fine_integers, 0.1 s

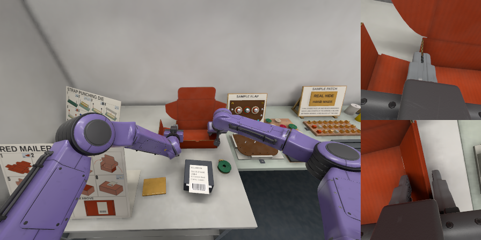R 652 -211 50, 43 -6 -90, -7 -100 4, 35. L 683 5 72, 94 -9 -34, -9 -100 1, 2. Base. Head -2 42. Camera 132 -3 628, 74 -3 -67, -4 -100 0
65235,-21119,5003,30101,-983,6926,3531,68272,489,7250,25200,-1124,17680,183,0,0,0,-350,7381

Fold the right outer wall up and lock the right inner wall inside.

65258,-21148,4889,30297,-1047,6829,3511,68493,758,6823,25226,-1098,17859,0,-3,0,0,-353,7381
